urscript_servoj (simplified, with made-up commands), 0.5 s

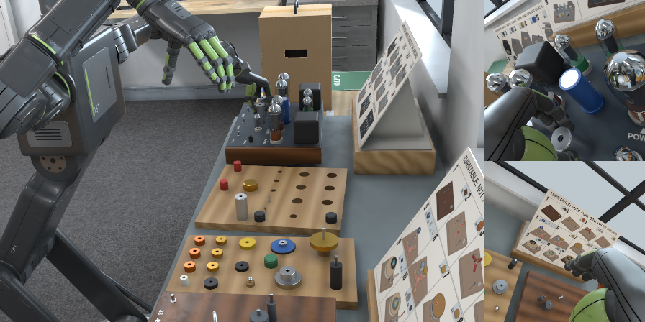R joints 130 65 -85 106 -93 104 -128, 420 -339 453, 0 0 -100, 97 -26 0, 96, tips 15 -12 123, 21 106 124, 4 106 125, -13 107 122, -28 104 102. L joints 103 87 -119 120 43 -68 87, 416 447 111, 3 -1 -100, -77 -64 -2, 18, tips 13 -31 124, 23 -64 125, 5 -64 124, -10 -43 56, -22 -42 51. Torso joints 441. Base. Camera 651 -1253 735, -16 89 -42, 99 14 -7
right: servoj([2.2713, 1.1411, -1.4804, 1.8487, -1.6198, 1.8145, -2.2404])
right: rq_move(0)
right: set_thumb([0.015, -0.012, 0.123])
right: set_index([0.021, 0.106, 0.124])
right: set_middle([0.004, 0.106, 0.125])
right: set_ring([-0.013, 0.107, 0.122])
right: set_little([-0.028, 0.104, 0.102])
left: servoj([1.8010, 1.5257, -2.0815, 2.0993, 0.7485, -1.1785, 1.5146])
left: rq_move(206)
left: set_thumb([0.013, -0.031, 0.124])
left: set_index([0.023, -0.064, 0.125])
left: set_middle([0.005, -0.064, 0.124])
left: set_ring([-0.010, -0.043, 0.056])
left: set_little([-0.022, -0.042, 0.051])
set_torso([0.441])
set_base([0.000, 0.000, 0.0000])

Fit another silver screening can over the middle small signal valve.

right: servoj([2.2719, 1.1395, -1.4802, 1.8472, -1.6195, 1.8155, -2.2404])
left: servoj([1.7992, 1.5345, -2.0765, 2.0985, 0.7702, -1.1770, 1.4979])
left: rq_move(246)
left: set_thumb([0.020, -0.069, 0.106])
left: set_index([0.021, -0.046, 0.119])
left: set_middle([0.005, -0.045, 0.116])
left: set_ring([-0.011, -0.043, 0.056])
left: set_little([-0.021, -0.041, 0.052])
set_base([0.000, 0.000, 0.0002])
